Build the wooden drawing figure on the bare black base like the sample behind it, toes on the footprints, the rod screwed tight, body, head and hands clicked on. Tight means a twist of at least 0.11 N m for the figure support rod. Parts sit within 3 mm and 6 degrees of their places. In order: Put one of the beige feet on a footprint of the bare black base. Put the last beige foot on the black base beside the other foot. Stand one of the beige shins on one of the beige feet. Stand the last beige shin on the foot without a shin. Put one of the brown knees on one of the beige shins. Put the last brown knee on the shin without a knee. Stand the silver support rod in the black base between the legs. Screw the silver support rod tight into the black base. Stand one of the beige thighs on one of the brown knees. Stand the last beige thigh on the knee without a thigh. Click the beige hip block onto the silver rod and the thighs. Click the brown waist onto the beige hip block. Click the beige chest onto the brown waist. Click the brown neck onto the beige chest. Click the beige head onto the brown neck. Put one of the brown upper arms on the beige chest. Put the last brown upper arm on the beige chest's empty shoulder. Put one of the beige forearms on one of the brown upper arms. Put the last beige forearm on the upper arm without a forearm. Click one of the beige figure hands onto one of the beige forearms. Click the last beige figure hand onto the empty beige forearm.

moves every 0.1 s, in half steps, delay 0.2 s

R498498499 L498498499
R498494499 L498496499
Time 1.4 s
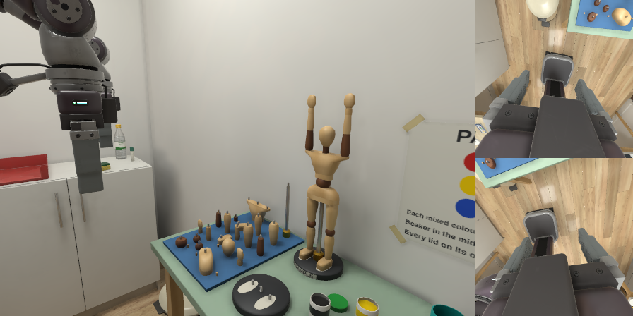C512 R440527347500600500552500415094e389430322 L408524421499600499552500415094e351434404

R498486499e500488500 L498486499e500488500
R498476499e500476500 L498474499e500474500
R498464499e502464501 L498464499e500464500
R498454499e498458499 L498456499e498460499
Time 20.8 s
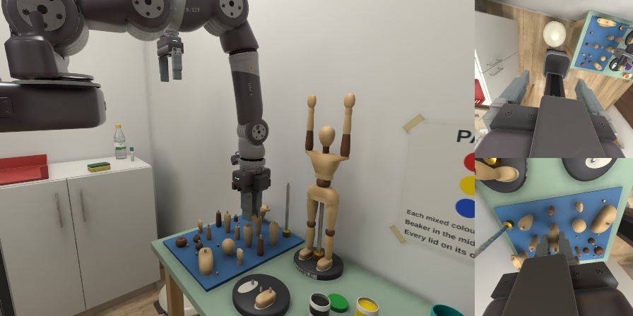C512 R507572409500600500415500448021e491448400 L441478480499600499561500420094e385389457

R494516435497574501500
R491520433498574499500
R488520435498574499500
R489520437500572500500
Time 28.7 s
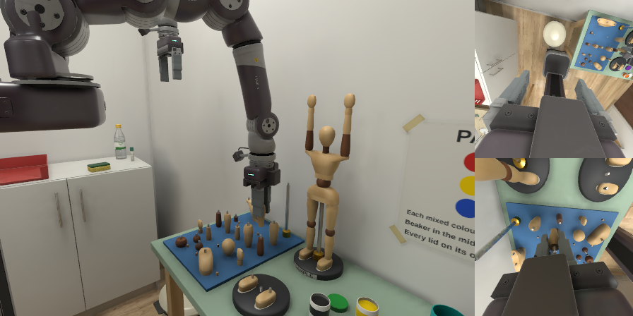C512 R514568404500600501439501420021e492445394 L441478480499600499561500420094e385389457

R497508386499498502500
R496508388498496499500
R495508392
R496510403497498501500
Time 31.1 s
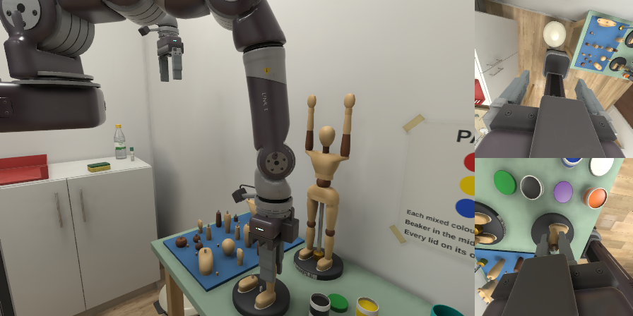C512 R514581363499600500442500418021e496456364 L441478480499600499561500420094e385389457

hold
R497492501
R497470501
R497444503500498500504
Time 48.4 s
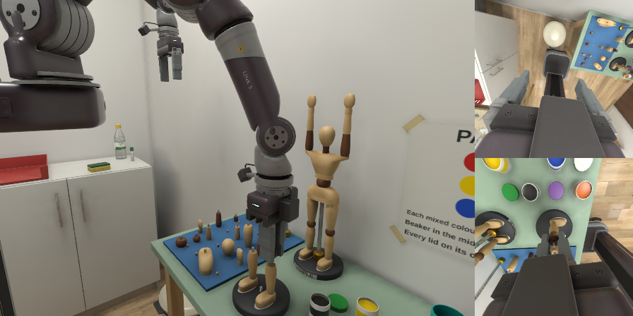C512 R514569363500600500429500430019e479452366 L441478480499600499561500420094e385389457

R497510501
R497506501
R498502499
hold
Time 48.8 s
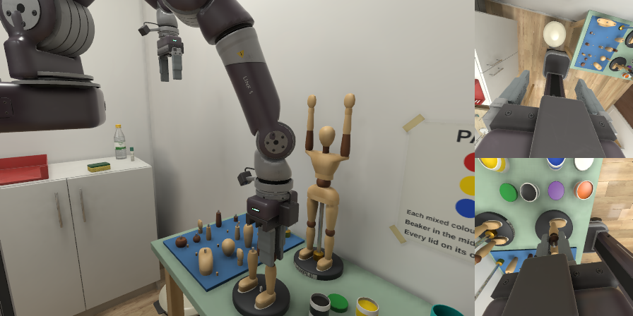C512 R514572363500600500429500430019e479454366 L441478480499600499561500420094e385389457

hold
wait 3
R497496503
hold
hold
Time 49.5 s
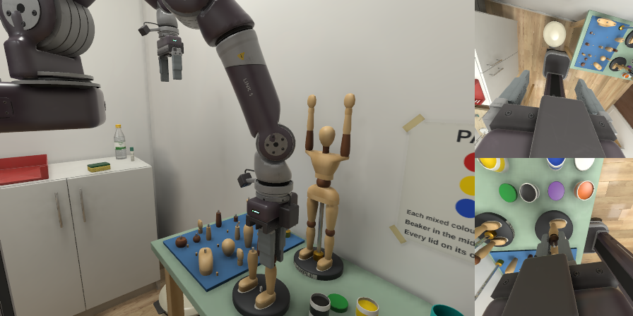C512 R514572363500600500429500430019e479454366 L441478480499600499561500420094e385389457

hold
R498504499
R498510499500500500510
hold
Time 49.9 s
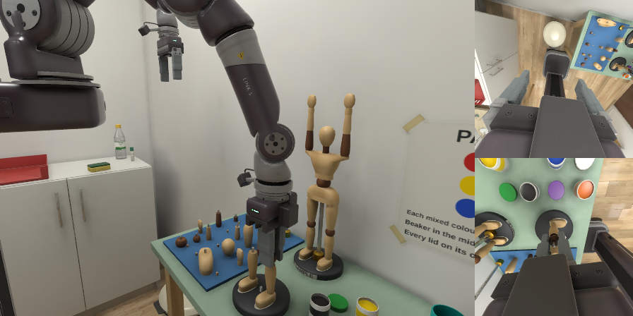C512 R514572363500600500429500430019e480454366 L441478480499600499561500420094e385389457

R497500501
R497498501
R495494502
R493470506500496500500
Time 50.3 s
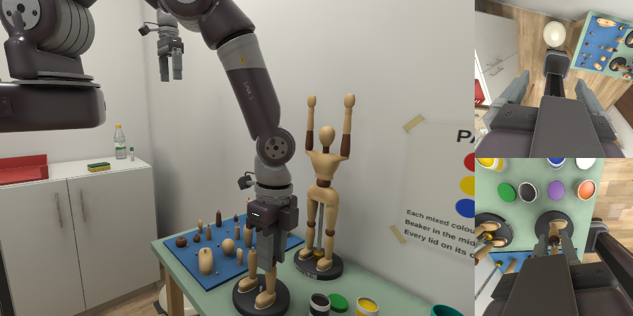C512 R514573363500600500429500430029e480455366 L441478480499600499561500420094e385389457

R488450514500490500504e478460511
R467458543500474500500e473458528 Le502500501
R443480572500458500500
R432504587500450500500
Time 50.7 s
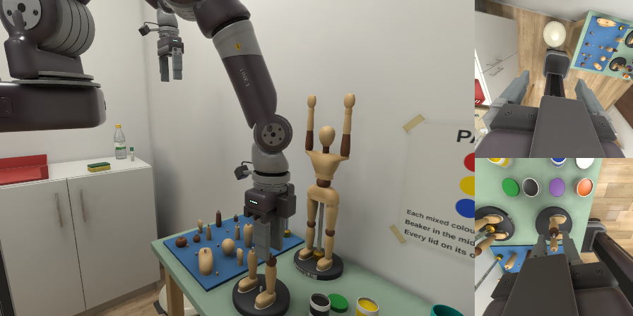C512 R511566367500600500436500423033e476448368 L441478480499600499561500420094e385388457

R430518590500448500500
R430526590500446500500
R429528588502446501500
R429528588502448501500
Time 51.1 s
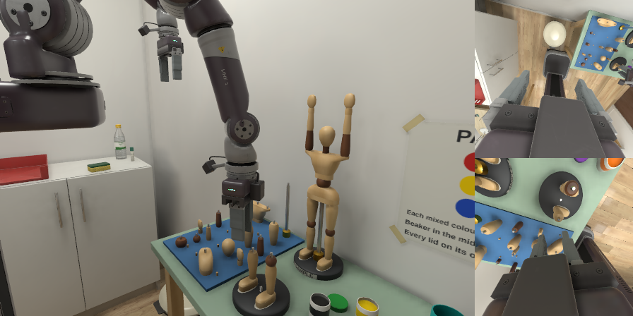C512 R496569386501600499469499405033e471447381 L441478480499600499561500420094e385389457

R429530588502448501500
R429530590502446501500
R431528589502446501500
R433528589500448500500
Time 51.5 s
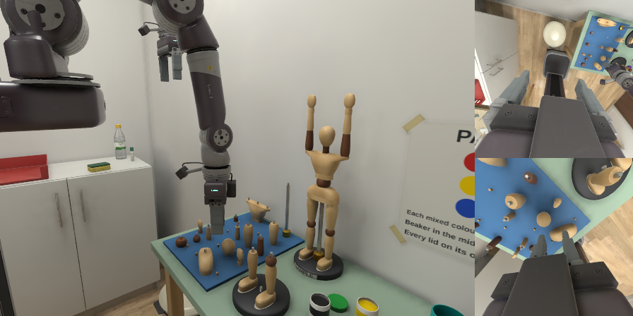C512 R480577406500600500512499401033e466451396 L441478480499600499561500420094e385388457

R435530584500452500500e453532563
R452532558502466501500
R473534530502480501500
R488524513
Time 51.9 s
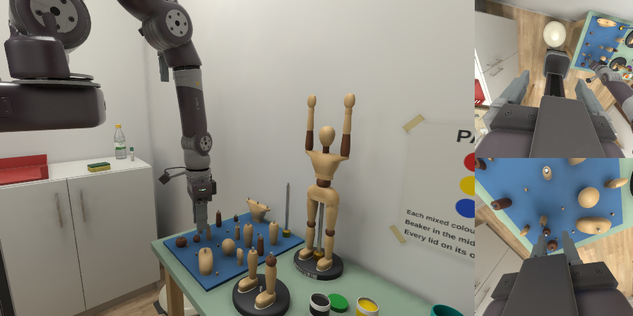C512 R469582420501600499539499408033e457458409 L441478480499600499561500420094e385389457

hold
R498500499502500501500
hold
hold
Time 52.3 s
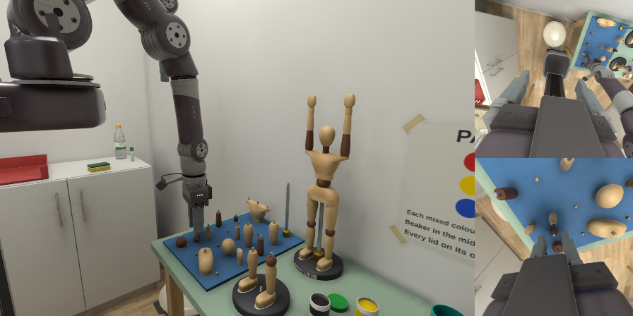C512 R468586422500600499542499409033e457461410 L441478480499600499561500420094e385389457

hold
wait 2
R500500500
hold
hold
